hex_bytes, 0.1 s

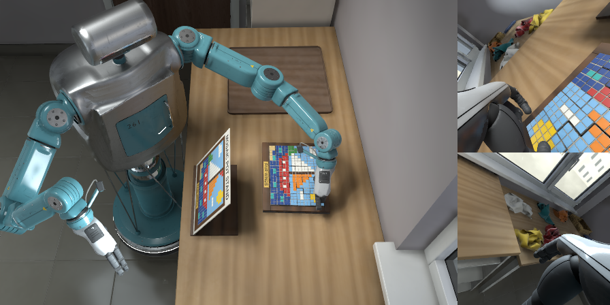R -332 1069 428, 0 100 0, 65 0 -76, 96, tips 15 -12 123, 21 106 124, 4 106 125. L 284 1265 699, 3 100 1, 6 -1 100, 33, tips 18 -13 109, 16 -78 108, 7 -45 63. Base. Camera 1299, -1 82 58, 100 2 0

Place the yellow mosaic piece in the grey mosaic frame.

8008008008008008000008008008008008008008008008007FA80473B800800800AAB800800800800800800800808822800800800
